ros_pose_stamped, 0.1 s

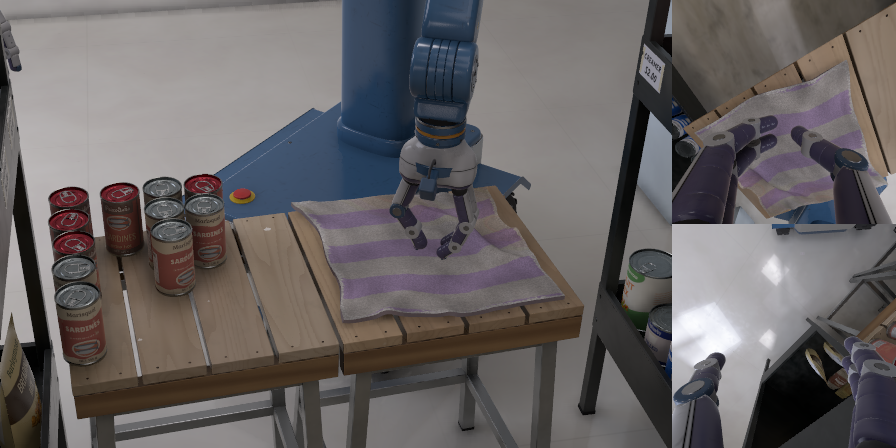R 659 -225 683, 0 0 -100, 0 100 0, 126, tips 0 -75 146, 12 74 147, -12 74 147. L 558 488 577, 0 1 -100, 30 -95 -1, 14, tips 0 16 146, 12 -15 147, -12 -15 147. Camera 1599 1037 1358, -70 -47 -54, -56 83 1
right_pose: {position: {x: 0.6589, y: -0.2251, z: 0.6825}, orientation: {x: 0.000, y: -1.000, z: 0.000, w: 0.001}}
right_gripper: {position: 0.1261}
right_thumb: {thumb_x: 0.0000, thumb_y: -0.0749, thumb_z: 0.1456}
right_index: {index_x: 0.0115, index_y: 0.0736, index_z: 0.1467}
right_middle: {middle_x: -0.0115, middle_y: 0.0736, middle_z: 0.1467}
left_pose: {position: {x: 0.5581, y: 0.4881, z: 0.5766}, orientation: {x: -0.989, y: -0.150, z: 0.000, w: 0.003}}
left_gripper: {position: 0.0141}
left_thumb: {thumb_x: 0.0000, thumb_y: 0.0162, thumb_z: 0.1457}
left_index: {index_x: 0.0115, index_y: -0.0149, index_z: 0.1469}
left_middle: {middle_x: -0.0115, middle_y: -0.0149, middle_z: 0.1469}

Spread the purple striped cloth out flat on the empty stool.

right_pose: {position: {x: 0.6593, y: -0.2250, z: 0.6821}, orientation: {x: 0.000, y: -1.000, z: 0.000, w: 0.001}}
left_pose: {position: {x: 0.5951, y: 0.4467, z: 0.5745}, orientation: {x: -0.991, y: -0.136, z: 0.001, w: 0.002}}
left_thumb: {thumb_x: 0.0000, thumb_y: 0.0168, thumb_z: 0.1456}
left_index: {index_x: 0.0115, index_y: -0.0148, index_z: 0.1469}
left_middle: {middle_x: -0.0115, middle_y: -0.0148, middle_z: 0.1470}
